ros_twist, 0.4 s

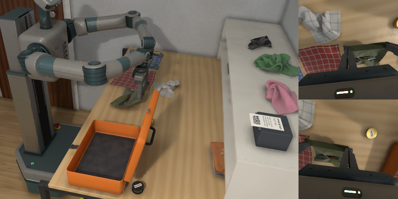R 628 -80 106, 0 0 -100, 0 -100 0, 3. L 631 88 107, 0 -1 -100, -1 -100 1, 4. Base. Camera 875 -1472 1068, -11 81 -57, 98 18 6

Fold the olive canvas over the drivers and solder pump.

right_twist: {linear: {x: 0.043, y: -0.009, z: -0.052}, angular: {x: 0.00, y: 0.00, z: 0.00}}
right_gripper: {position: 0.005}
left_twist: {linear: {x: 0.040, y: -0.010, z: -0.053}, angular: {x: 0.00, y: 0.00, z: 0.00}}
left_gripper: {position: 0.006}
cmd_vel: {linear: {x: 0.000, y: 0.000}, angular: {z: 0.000}}
